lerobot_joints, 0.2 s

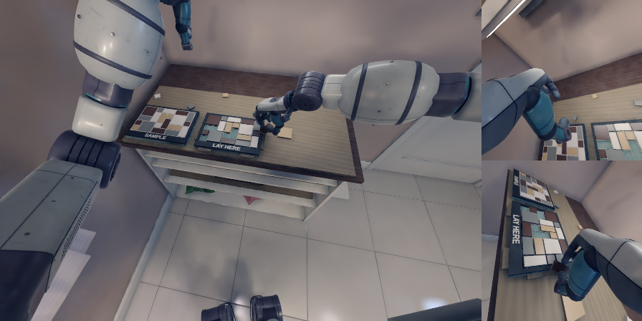R joints 105 59 -100 111 58 -41 32, 697 -197 60, -1 -1 -100, 83 56 -1, 10, tips 24 36 133, 26 77 136, 9 55 79. L joints 85 13 -32 95 23 -107 34, 837 48 336, 0 0 -100, -100 0 0, 33, tips 23 -22 138, 24 -95 140, 9 -54 93. Torso joints 452. Base. Camera 199 -11 616, 54 -9 -83, -16 -99 0
{"right_j1.pos": 104.6, "right_j2.pos": 58.5, "right_j3.pos": -100.0, "right_j4.pos": 110.9, "right_j5.pos": 57.9, "right_j6.pos": -41.2, "right_j7.pos": 31.5, "right_grip.pos": 8, "right_thumb_x.pos": 23.8, "right_thumb_y.pos": 35.8, "right_thumb_z.pos": 133.4, "right_index_x.pos": 26.2, "right_index_y.pos": 77.1, "right_index_z.pos": 135.7, "right_middle_x.pos": 9.0, "right_middle_y.pos": 55.3, "right_middle_z.pos": 79.0, "left_j1.pos": 85.0, "left_j2.pos": 12.6, "left_j3.pos": -31.7, "left_j4.pos": 95.3, "left_j5.pos": 22.8, "left_j6.pos": -107.2, "left_j7.pos": 33.8, "left_grip.pos": 27, "left_thumb_x.pos": 23.3, "left_thumb_y.pos": -21.5, "left_thumb_z.pos": 138.4, "left_index_x.pos": 23.9, "left_index_y.pos": -94.7, "left_index_z.pos": 139.7, "left_middle_x.pos": 8.6, "left_middle_y.pos": -54.3, "left_middle_z.pos": 92.9, "t1.pos": 452.0, "forward.pos": 0.0, "left.pos": 0.0, "turn_left.pos": 0.0}

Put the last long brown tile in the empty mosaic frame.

{"right_j1.pos": 107.4, "right_j2.pos": 52.5, "right_j3.pos": -102.5, "right_j4.pos": 106.8, "right_j5.pos": 69.6, "right_j6.pos": -37.4, "right_j7.pos": 15.4, "right_grip.pos": 0, "right_thumb_x.pos": 24.9, "right_thumb_y.pos": 43.1, "right_thumb_z.pos": 130.6, "right_index_x.pos": 27.4, "right_index_y.pos": 70.5, "right_index_z.pos": 132.9, "right_middle_x.pos": 9.0, "right_middle_y.pos": 56.2, "right_middle_z.pos": 78.7, "left_j1.pos": 85.2, "left_j2.pos": 12.6, "left_j3.pos": -31.6, "left_j4.pos": 95.3, "left_j5.pos": 22.8, "left_j6.pos": -107.3, "left_j7.pos": 33.8, "left_grip.pos": 28, "left_thumb_x.pos": 23.1, "left_thumb_y.pos": -21.6, "left_thumb_z.pos": 138.2, "left_index_x.pos": 24.0, "left_index_y.pos": -94.3, "left_index_z.pos": 139.7, "left_middle_x.pos": 8.6, "left_middle_y.pos": -54.3, "left_middle_z.pos": 93.0, "t1.pos": 451.0, "forward.pos": 0.0, "left.pos": 0.0, "turn_left.pos": 0.0}
